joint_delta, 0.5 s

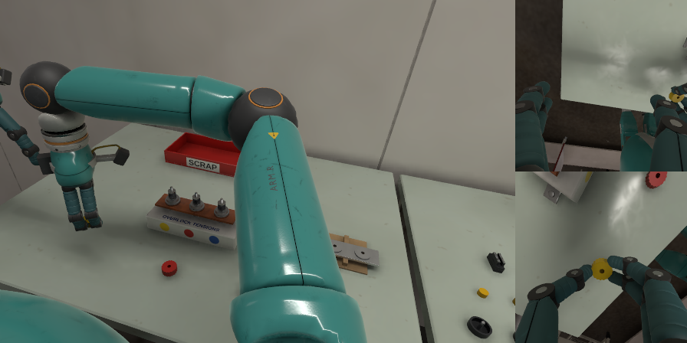R joints 136 22 -75 88 105 -91 -114, 395 139 93, -1 0 -100, -86 -50 1, 17, tips 0 -18 144, 12 16 146, -12 16 146. L joints 151 98 -96 113 -64 100 -44, 430 319 180, 0 0 -100, 0 -100 0, 126, tips 0 75 145, 12 -74 147, -12 -74 147. Torso joints 340. Base. Camera 23 -199 482, 83 9 -55, 15 -99 6

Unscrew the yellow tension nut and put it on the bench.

R441483450531435563597485t500511496i500493497m500493498
